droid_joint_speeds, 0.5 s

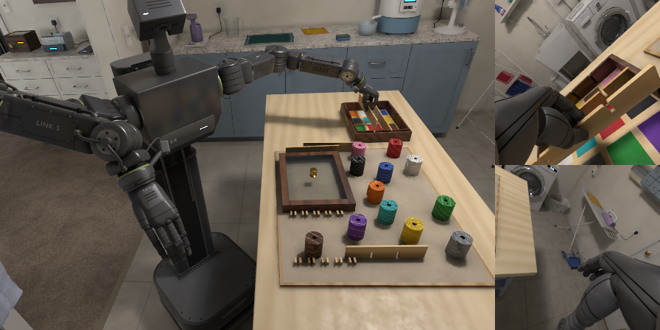R joints -23 128 28 118 91 -49 55, 502 -265 270, 0 0 -100, 100 0 0, 81, tips 13 -10 103, 18 89 104, 3 90 105, -11 90 102, -24 88 86. L joints 103 111 -110 78 67 -47 28, 290 759 89, -2 5 -100, -62 -78 -3, 0, tips 12 -33 105, 21 -45 106, 5 -46 105, -9 -36 47, -18 -35 43. Torso joints 732. Base. Camera 927 -396 723, -64 49 -59, 64 76 -7

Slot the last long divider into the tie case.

[0.00, 0.00, 0.00, 0.00, 0.00, 0.00, 0.00, 0.00, 0.000, 0.000, 0.000, 0.000, 0.000, 0.000, 0.000, 0.000, 0.000, 0.000, 0.000, 0.000, 0.000, 0.000, 0.000, -0.01, -0.01, -0.04, -0.01, 0.00, 0.04, 0.02, 1.00, 0.003, -0.002, -0.002, 0.000, 0.000, 0.000, 0.000, 0.000, 0.000, 0.000, 0.000, 0.000, 0.000, 0.000, 0.000, 0.000, 0.000, 0.000, 0.000]
